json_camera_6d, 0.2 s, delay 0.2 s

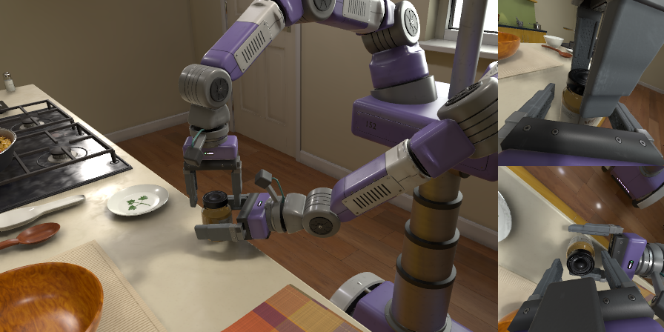R -65 63 835, 4 89 45, 100 -2 -6, 75. L -75 103 860, -94 8 34, 27 -44 86, 94. Camera 508, -5 -90 -44
{"right": {"position": [-0.065, 0.063, 0.835], "rotation": [0.045, -0.447, 0.893, 0.998, -0.020, -0.060], "gripper": 0.075}, "left": {"position": [-0.075, 0.103, 0.860], "rotation": [-0.216, -0.895, -0.391, 0.270, -0.440, 0.857], "gripper": 0.094}}

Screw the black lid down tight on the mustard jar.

{"right": {"position": [-0.066, 0.022, 0.828], "rotation": [0.045, -0.447, 0.893, 0.998, -0.020, -0.061], "gripper": 0.075}, "left": {"position": [-0.039, 0.098, 0.846], "rotation": [-0.216, -0.895, -0.391, 0.271, -0.440, 0.856], "gripper": 0.094}}
